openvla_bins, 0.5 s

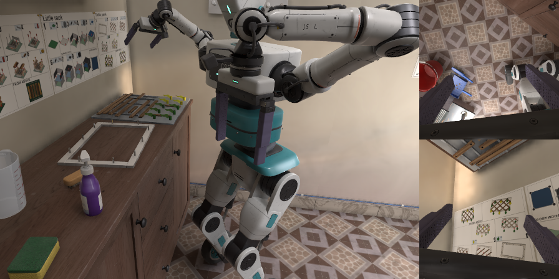R -346 -475 1446, -59 33 73, -75 9 -65, 128. L 66 15 668, -4 91 42, -56 -37 74, 128. Base. Camera 529, 4 -91 -42

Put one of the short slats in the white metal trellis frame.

145 175 109 67 158 124 255 128 128 128 128 128 128 255 128 128 128
